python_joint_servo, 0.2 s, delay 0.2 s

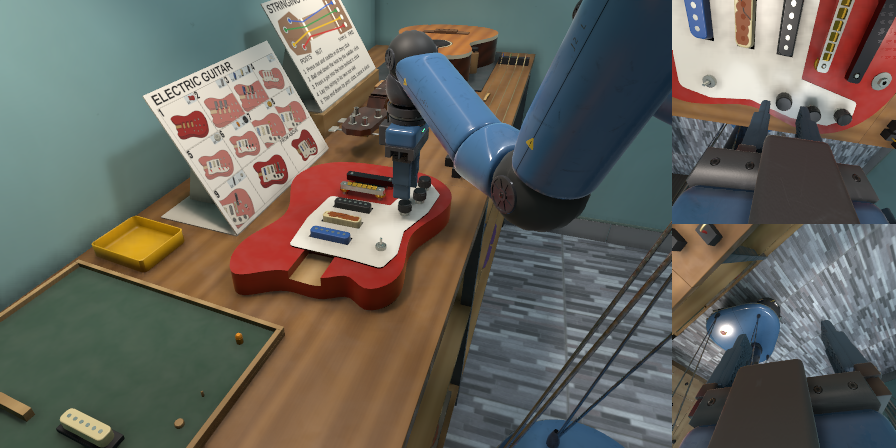R joints 31 -3 116 0 -113 -28, 357 -383 118, 0 0 -100, -5 -100 0, 94. L joints -26 13 96 0 -108 48, 465 30 110, 0 1 -100, 37 -93 0, 36. Torso joints 771. Base. Camera 8 630 529, 61 -57 -55, -70 -71 -4
right.servo_j([0.540, -0.057, 2.032, -0.003, -1.974, -0.493])
right.gripper.move(0.094)
left.servo_j([-0.451, 0.218, 1.672, -0.005, -1.891, 0.829])
left.gripper.move(0.036)
torso.move(0.771)
base.move(0.000, 0.000, 0.000)

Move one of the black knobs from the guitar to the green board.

left.servo_j([-0.449, 0.213, 1.654, -0.001, -1.865, 0.828])
